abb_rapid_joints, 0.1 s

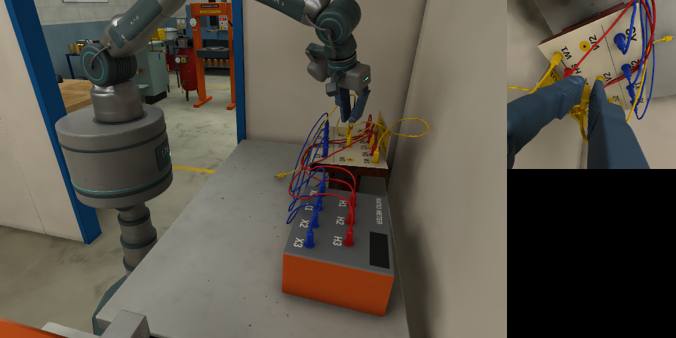R joints 25 50 62 25 63 -76, 733 -228 270, 27 29 -92, -65 76 5, 11. Torso joints 310. Base. Camera 502 -1032 532, -2 89 -46, 100 1 -2
MoveAbsJ [25.2,50.1,62.1,25.0,62.6,-76.0], vmax, fine, tool0;
g_MoveTo 11.1;
Set_torso [309.7];
Set_base [0.0,0.0,0.0];

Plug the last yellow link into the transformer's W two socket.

MoveAbsJ [24.1,49.2,65.3,25.4,60.3,-76.1], vmax, fine, tool0;
g_MoveTo 0.2;
Set_base [0.2,0.0,0.0];
